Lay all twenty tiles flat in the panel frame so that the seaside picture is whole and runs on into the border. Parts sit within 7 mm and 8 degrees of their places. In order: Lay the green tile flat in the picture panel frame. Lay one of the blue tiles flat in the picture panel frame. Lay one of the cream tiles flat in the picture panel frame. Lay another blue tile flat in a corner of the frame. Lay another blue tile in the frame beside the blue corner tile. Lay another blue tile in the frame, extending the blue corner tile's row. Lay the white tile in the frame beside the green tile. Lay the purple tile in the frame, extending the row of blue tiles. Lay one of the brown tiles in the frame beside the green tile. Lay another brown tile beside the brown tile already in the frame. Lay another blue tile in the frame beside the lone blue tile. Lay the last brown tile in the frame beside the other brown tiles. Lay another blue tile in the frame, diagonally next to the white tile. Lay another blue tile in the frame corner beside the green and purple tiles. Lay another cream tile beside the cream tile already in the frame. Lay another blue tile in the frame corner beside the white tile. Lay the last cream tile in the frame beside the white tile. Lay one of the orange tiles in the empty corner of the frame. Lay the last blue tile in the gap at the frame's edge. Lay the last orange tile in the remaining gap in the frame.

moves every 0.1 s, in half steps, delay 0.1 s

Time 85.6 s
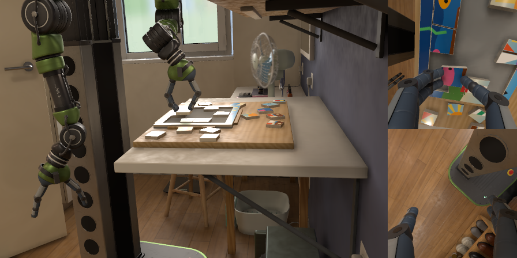C515 R390626518496599513588497547126t500425646i512574647m488574647e400485521 L487561558499600500599501487030t500524645i512476647m488476646e477489645

hold
L490504505
hold
hold
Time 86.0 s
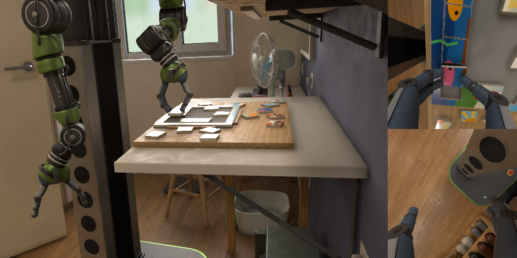C515 R390626518496599513588497547126t500425646i512574647m488574647e400485521 L482562562498600500598502480030t500524645i512476647m488476646e480487648

hold
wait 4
L503500497
hold
hold
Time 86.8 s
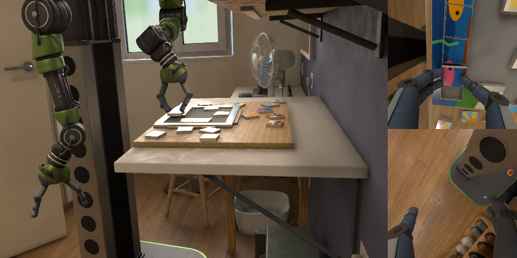C515 R390626518496599513588497547126t500425646i512574647m488574647e400485521 L481562562498600500598502480030t500524645i512476647m488476646e480487648

hold
L501502498501500498500
L501504498
L501510498
L500516500
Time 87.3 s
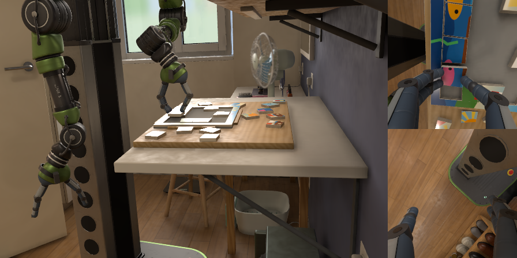C515 R390626518496599513588497547126t500425646i512574647m488574647e400485521 L482563562499600501598502480030t500524645i512476647m488476646e480487647

L499518502
L497518503
L497512503
hold
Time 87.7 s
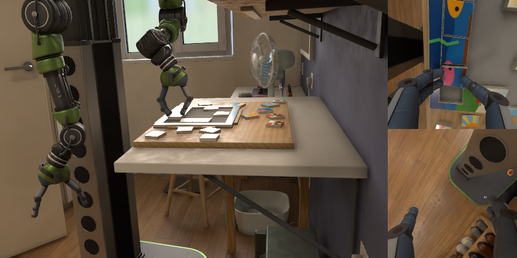C515 R390626518496599513588497547126t500425646i512574647m488574647e400485521 L481565562499600501598501480030t500524645i512476647m488476646e480488647

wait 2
Li500512496
Lt500489496i500509497m500508497
Lt500498499i500502499m500502499
Lt500504501i500497500m500498500
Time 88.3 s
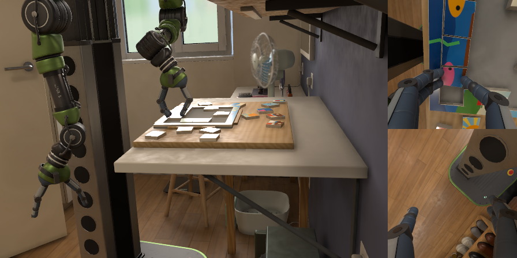C515 R390626518496599513588497547126t500425646i512574647m488574647e400485521 L481566562499600501598501480031t500524645i512476647m488476646e480488647

Lt500505501m500497500
Li500496500
Lt500502500i500498500
L502492501
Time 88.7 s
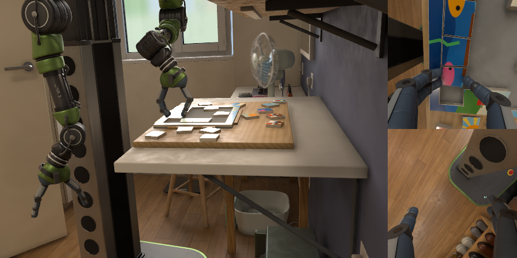C515 R390626518496599513588497547126t500425646i512574647m488574647e400485521 L481566562499600501598501480038t500528646i512473647m488474646e480488647

L501484498
L506480490
L511478475
L524472447
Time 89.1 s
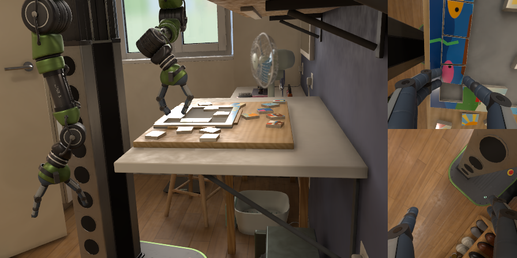C515 R390626518496599512588497547126t500425646i512574647m488574647e400485521 L482564561499600501598502480038t500528645i512473647m488473646e480488647

L536468418498500499500
L548474388498502499500
L556484369498504499500
L562494356498506499500
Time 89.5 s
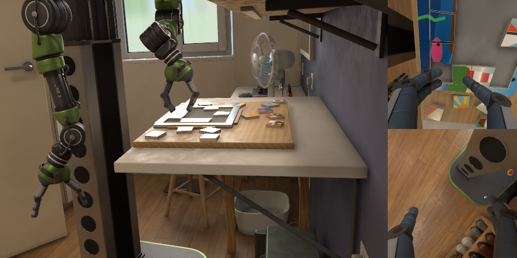C515 R390626518496599512588497547126t500425646i512574647m488574647e400485521 L487559548499600500598501479038t500528645i512473647m488473646e476490638

L565498353498508499500
L566504351498510499500
L565510356498510499500
L560522365498510499500
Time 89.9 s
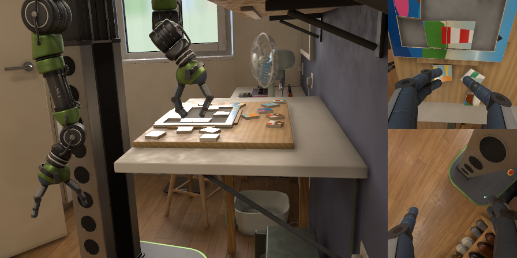C515 R390626518496599513588497547126t500425646i512574647m488574647e400485521 L499560520499600500597501474038t500528645i512473647m488473646e475492609

L553530379498510499500
L539526407498508499500
L528516437498506499500
L516506466
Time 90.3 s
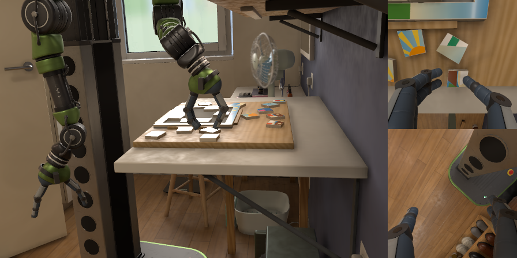C515 R390626518496599513588497547126t500425646i512574647m488574647e400485521 L506564503499600500595501470038t500528645i512473647m488473646e478490594

hold
hold
hold
hold
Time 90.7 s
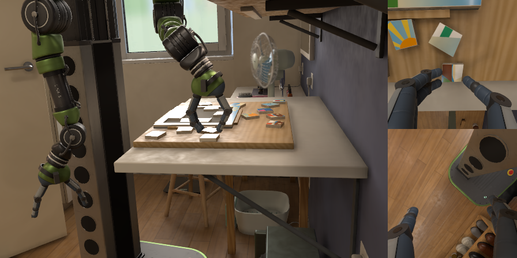C515 R390626518496599513588497547126t500425646i512574647m488574647e400485521 L508564500500600500595500469038t500528645i512473647m488473646e479488589

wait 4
L499500504
hold
hold
L500498503
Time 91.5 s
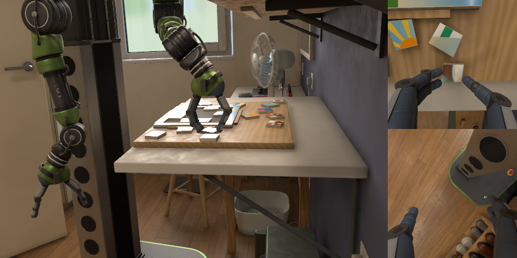C515 R390626518496599513588497547126t500425646i512574647m488574647e400485521 L508565501500600500595500469038t500528645i512473647m488473646e479488589

hold
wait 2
L500508503502502501500t500498500i500501500m500501500
L500516503t500494498i500505499m500504499
L500520503t500498500i500502500m500501500
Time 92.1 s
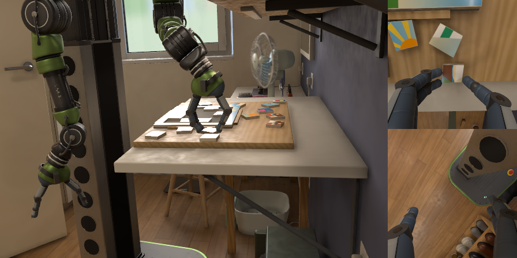C515 R390626518496599513588497547126t500425646i512574647m488574647e400485521 L508566501499600501595501468035t500526645i512474646m488474646e479488589

L500518503t500494499i500505499m500505499
Lt500500501i500501500m500500501
Lt500502501i500499501
Li500498501
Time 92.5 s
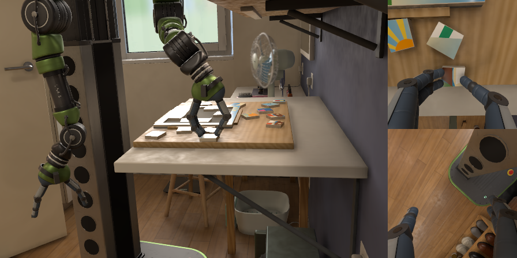C515 R390626518496599513588497547126t500425646i512574647m488574647e400485521 L508568501499600501595501468033t500525645i512475647m488475647e479488588

hold
Lt500502500
Lt500502500
Lt500495500i500505500m500505500
Lt500495500
Lt500495500m500505500
Lt500496499i500504499m500504499
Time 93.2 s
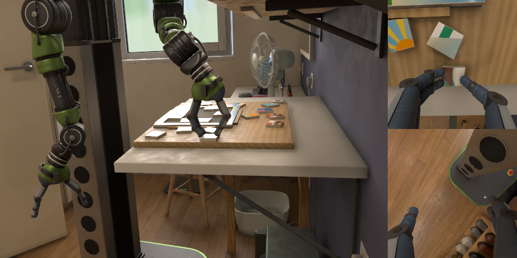C515 R390626518496599513588497547126t500425646i512574647m488574647e400485521 L507568501499600501595501468027t500522646i512478647m488478647e479488588

Lt500489496i500510497m500510497
Lt500485494i500513496m500513496
L502494501t500487495i500512496m500511496
L502480501i500511496
L499468507t500488496i500510497m500510497
L494464519t500489496
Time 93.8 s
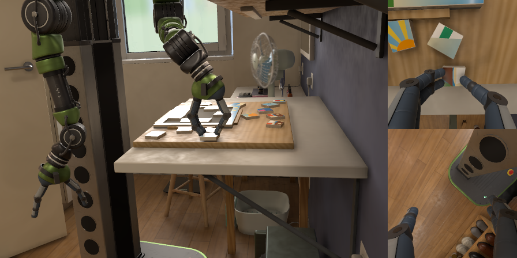C515 R390626518496599513588497547126t500425646i512574647m488574647e400485521 L508566501499600501595501468027t500523645i512478647m488478647e479488589

L488462548499500502500
L480458582500500503500
L471460617502498504500
L464470648502498504500
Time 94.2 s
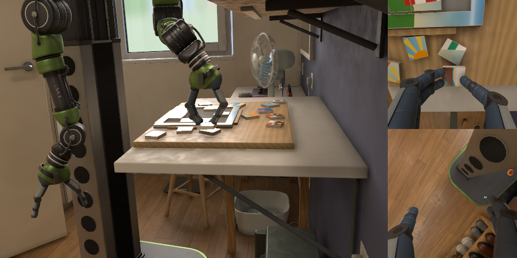C515 R390626517496599513588497547126t500425646i512574647m488574647e400485521 L506560509498600500595502468027t500523645i512478647m488478647e477490597

L461484666502498504500t500488496
L459494675502498504500
L460506671503498505500
L461520656503496505500
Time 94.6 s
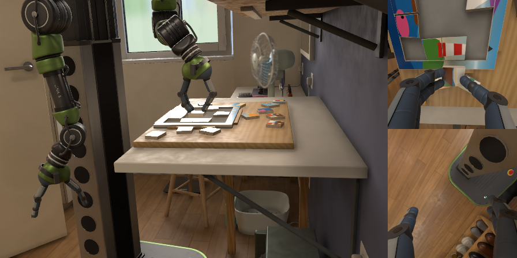C515 R390626518496599513588497547126t500425646i512574647m488574647e400485521 L499557536496600501595504469027t500523645i512478647m488478647e474493623

L469526629
L476526596502498504500
L486518559500498503500
L494510529
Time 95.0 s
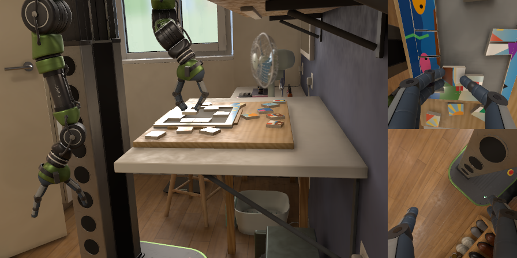C515 R390626518496599512588497547126t500425646i512574647m488574647e400485521 L494561558493600502595507471027t500523645i512478647m488478647e471488646

hold
L500502503502500501500
hold
hold
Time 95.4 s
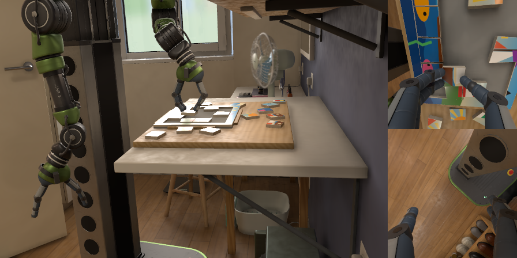C515 R390626518496599513588497547126t500425646i512574647m488574647e400485521 L493562560493600502596507471027t500523645i512478647m488478647e471488647

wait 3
L501500498
L500500497
hold
L500500497
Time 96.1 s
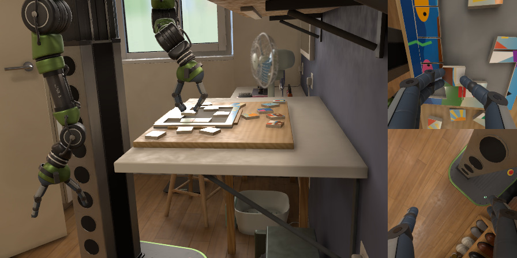C515 R390626518496599513588497547126t500425646i512574647m488574647e400485521 L493562559493600502595508471027t500523645i512478647m488478647e471488647

L501500498
hold
hold
L500508500
L500518500501500498500
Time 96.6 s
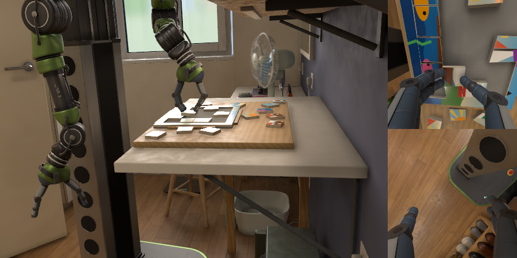C515 R390626518496599513588497547126t500425646i512574647m488574647e400485521 L493562559493600502595508471027t500523645i512478647m488478647e471488647

L498522499
L497520497
L498514499
hold
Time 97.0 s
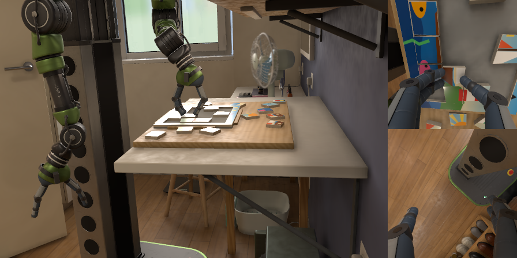C515 R390626518496599513588497547126t500425646i512574647m488574647e400485521 L493565559493600503596507471027t500523645i512478647m488478647e471488646

hold
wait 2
Lt500491497i500507497m500507497
Lt500498499i500501499m500501499
Lt500503500i500497499m500497499
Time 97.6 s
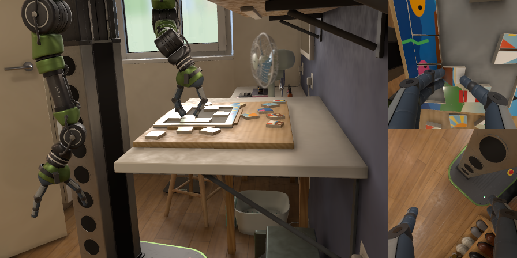C515 R390626518496599513588497547126t500425646i512574647m488574647e400485521 L493566559493600503596507471027t500523645i512478647m488478647e472488646

Lt500504501i500497500m500497500
Lt500504501i500497500
L500498500
L500492500
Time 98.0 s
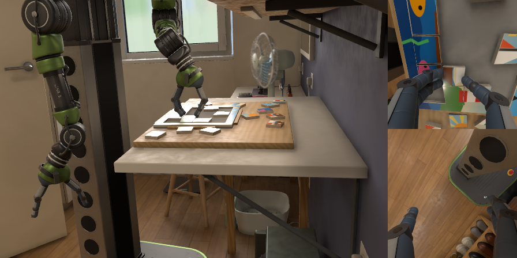C515 R390626518496599513588497547126t500425646i512574647m488574647e400485521 L493566559493600503596507471033t500526646i512475646m488475646e472488646

L500484500497500500500
L511478496
L528476489498498499500
L557472473
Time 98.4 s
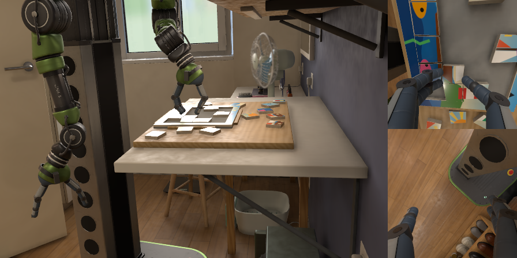C515 R390626518496599513588497547126t500425646i512574647m488574647e400485521 L494563559493600502596507471034t500526646i512475646m488475646e471488646

L588468459500496497500
L619474446498498496500
L641484436498500496500
L653494431498506496500
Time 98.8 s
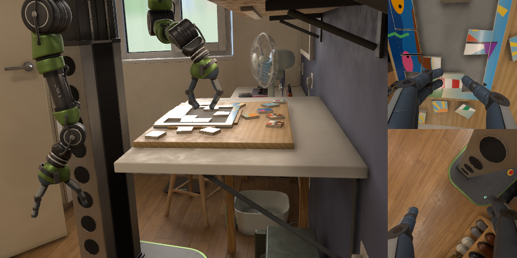C515 R390626518496599512588497547126t500425646i512574647m488574647e400485521 L511559551495600501596506473034t500526646i512475646m488475646e468491635

L660498429500510494500
L662504430500516494500
L659510431498518493500
L647524436497520495500
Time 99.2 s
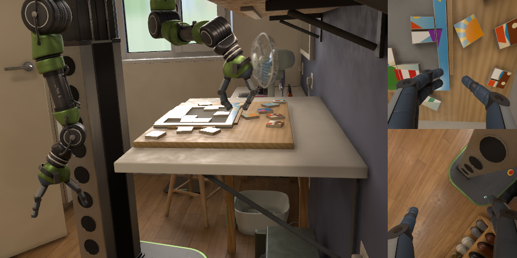C515 R390626518496599513588497547126t500425646i512574647m488574647e400485521 L538559539497600501594504466034t500526646i512475646m488475646e476493615

L630534443497520495500
L601532455498516496500
L571520469498512496500
L538510483
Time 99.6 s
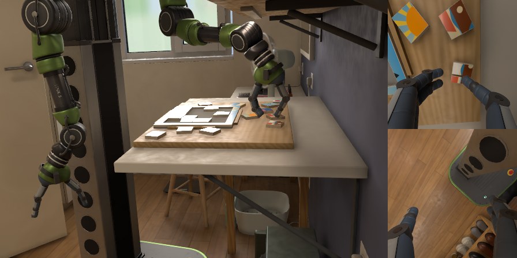C515 R390626518496599513588497547126t500425646i512574647m488574647e400485521 L557564530499600501590502457034t500527646i512475646m488475646e487491602

hold
hold
hold
hold
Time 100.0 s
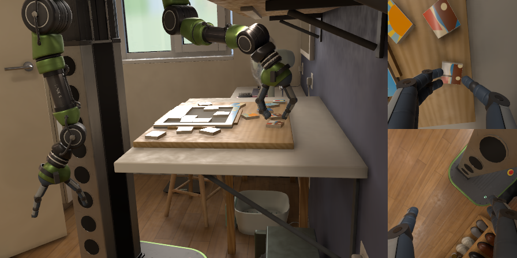C515 R390626518496599513588497547126t500425646i512574647m488574647e400485521 L559564529499600500590501456034t500527646i512475646m488475646e489490601

hold
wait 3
L497498503
hold
hold
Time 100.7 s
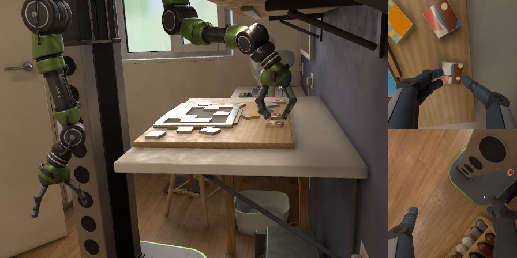C515 R390626518496599513588497547126t500425646i512574647m488574647e400485521 L559564529500600500590500456034t500527646i512475646m488475646e488490601

hold
L499508502
L496516502502500501500
L496520502
L499516502
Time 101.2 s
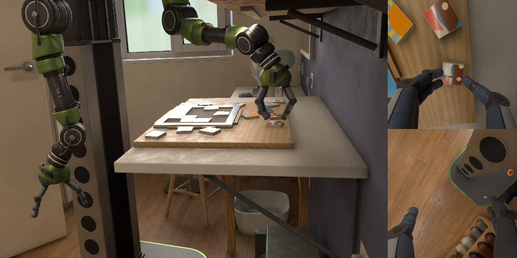C515 R390626518496599513588497547126t500425646i512574647m488574647e400485521 L558566529499600501590501456034t500527646i512475646m488475646e489490601

L499510502
hold
hold
Lt500499500
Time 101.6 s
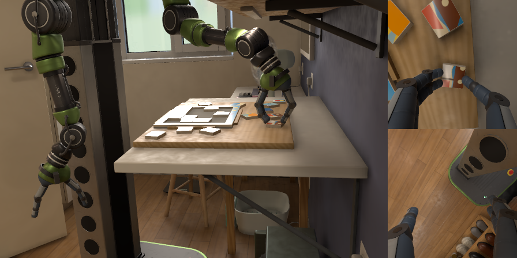C515 R390626518496599513588497547126t500425646i512574647m488574647e400485521 L558568529499600501590501456034t500527646i512475646m488475646e489490600

hold
hold
Lt500494500i500505500m500505500
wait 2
L499502502t500497499
Lt500492497i500505498m500506498
Lt500488495i500508497m500508497
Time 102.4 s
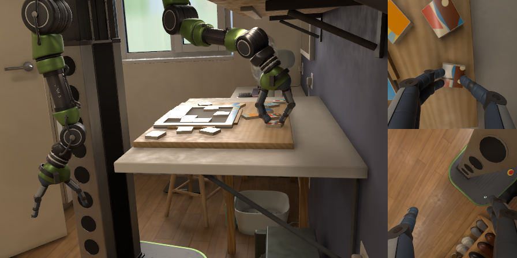C515 R390626518496599513588497547126t500425646i512574647m488574647e400485521 L558568529499600501590501456027t500522646i512478647m488478647e489490600

L499494502t500489496
L499480502
L497470503500496500500t500487495i500510497m500511497
L493468505500488500500t500486495i500511497
L481476513500472500500
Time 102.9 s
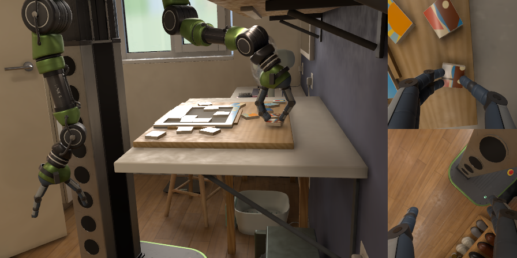C515 R390626518496599513588497547126t500425646i512574647m488574647e400485521 L558565529499600501590501456027t500522645i512478646m488478647e488490601

L469486521500452500500t500485495m500512496
L456490531499428502500t500486495
L446490538499410502500
L440488543502398501500
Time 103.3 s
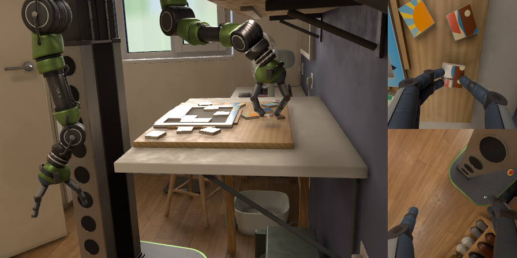C515 R390626518496599513588497547126t500425646i512574647m488574647e400485521 L554562532498600500598502478027t500522645i512477647m488477647e485491603

L437488543502392501500
L435490545500390503500
L434494546498390506500
L434494546492390512500
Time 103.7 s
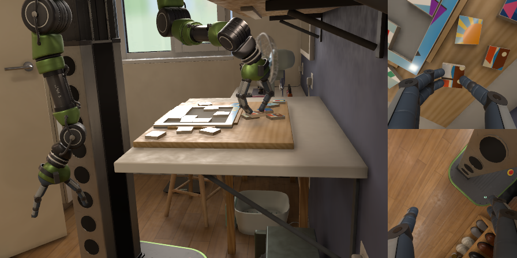C515 R390626518496599513588497547126t500425646i512574647m488574647e400485521 L544561539498600499593503537027t500522645i512477647m488477647e482492605

L434492546483390520500
L433492548475390520500
L432490549472392518500
L430492551474392512500
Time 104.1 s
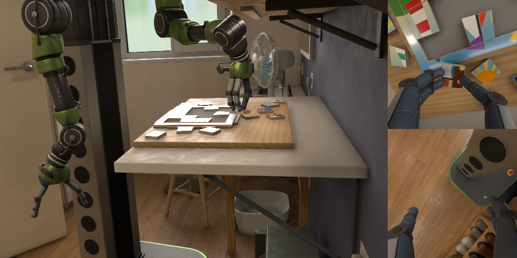C515 R390626518496599513588497547126t500425646i512574647m488574647e400485521 L533560546494599487553514584027t500522645i512477647m488477647e479492610

L429494550478392507500
L427496548482390503500
L427496548489390501500
L427498548493390499500
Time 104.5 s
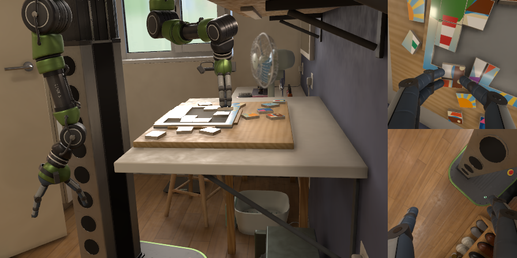C515 R390626518496599513588497547126t500425646i512574647m488574647e400485521 L521559554503596471494529596027t500522645i512477647m488477647e470492623

L429498547497390500500
L427502546505390507500
L430508545514392517500
L434512544518398526500
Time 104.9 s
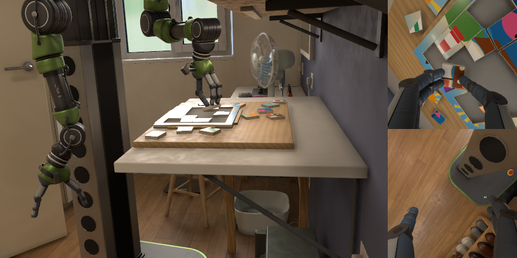C515 R390626518496599513588497547126t500425646i512574647m488574647e400485521 L508558563521595478433530568027t500522645i512477647m488477647e463490636

L439516540518406531500
L450514534514422530500
L464512524509444526500
L479508516504466520500
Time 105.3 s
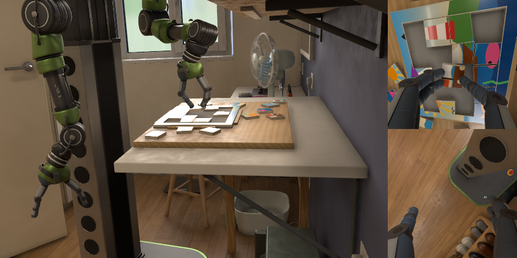C515 R390626518496599513588497547126t500425646i512574647m488574647e400485521 L499561569513599495406514531027t500522645i512477647m488477647e461490637

hold
hold
hold
hold
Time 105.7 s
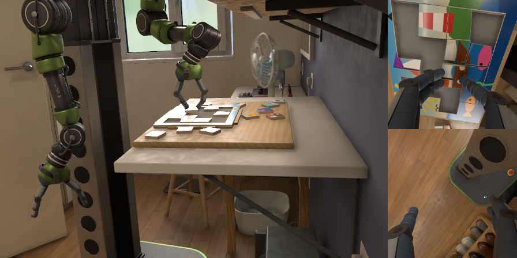C515 R390626518496599513588497547126t500425646i512574647m488574647e400485521 L496562571505600499402505517027t500522645i512477647m488477647e460489637

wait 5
L501500498
hold
hold
L503508500500498500500
L503516500
L500520500
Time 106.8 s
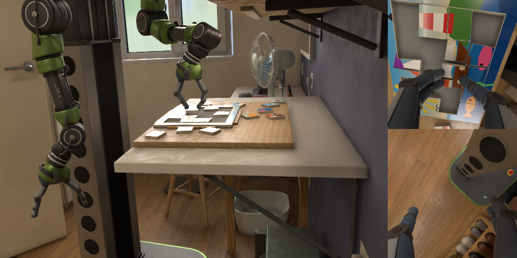C515 R390626518496599513588497547126t500425646i512574647m488574647e400485521 L496562571505600499402505517027t500522645i512477647m488477647e460490636

L497518497
L497512497
hold
hold
